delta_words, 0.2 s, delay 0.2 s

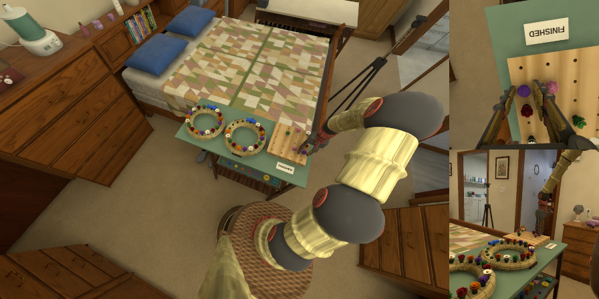R 507 858 412, 0 100 0, -88 0 48, 42. Base. Camera 1718, 0 89 45, 100 0 0

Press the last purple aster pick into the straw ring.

R away 1 tipaway 0 close 16 B500500500
